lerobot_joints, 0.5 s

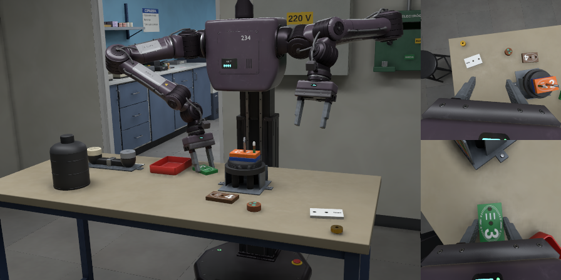R joints 82 45 -125 128 -35 -34 -84, 308 -76 16, 19 30 -94, 85 -52 0, 53. L joints -32 100 35 121 -66 -1 -65, 473 337 233, 39 -10 -91, -23 -97 0, 68. Torso joints 733. Base. Camera 1794 584 501, -90 -38 -23, -38 92 -3
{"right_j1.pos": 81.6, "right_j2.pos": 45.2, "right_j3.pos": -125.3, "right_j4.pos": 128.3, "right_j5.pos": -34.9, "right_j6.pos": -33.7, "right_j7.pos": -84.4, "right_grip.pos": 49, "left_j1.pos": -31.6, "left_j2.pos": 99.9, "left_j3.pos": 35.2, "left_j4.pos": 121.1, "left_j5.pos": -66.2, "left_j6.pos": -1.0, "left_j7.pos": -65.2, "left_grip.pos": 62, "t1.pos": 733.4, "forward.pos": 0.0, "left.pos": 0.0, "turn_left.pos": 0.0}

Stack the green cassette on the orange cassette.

{"right_j1.pos": 87.4, "right_j2.pos": 45.2, "right_j3.pos": -120.6, "right_j4.pos": 133.1, "right_j5.pos": -44.2, "right_j6.pos": -29.9, "right_j7.pos": -76.5, "right_grip.pos": 40, "left_j1.pos": -31.6, "left_j2.pos": 99.9, "left_j3.pos": 35.1, "left_j4.pos": 121.1, "left_j5.pos": -66.1, "left_j6.pos": -1.0, "left_j7.pos": -65.3, "left_grip.pos": 62, "t1.pos": 733.4, "forward.pos": 0.0, "left.pos": -0.1, "turn_left.pos": 0.0}
